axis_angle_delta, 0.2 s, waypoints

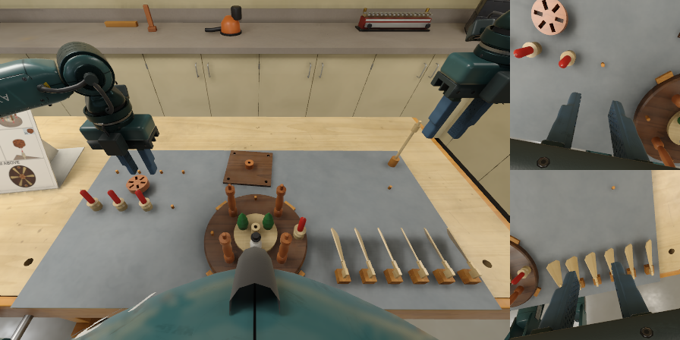R 420 -333 291, 0 0 -100, -1 -100 0, 36. L 432 243 183, 0 -1 -100, 0 -100 1, 32. Base. Head 0 47. Camera 109 0 522, 68 0 -73, 0 -100 0

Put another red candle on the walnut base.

right position: 0.0 0.0 0.0
left position: 0.9 4.0 -2.1; rotation: 0.99 -0.03 0.10 0.3
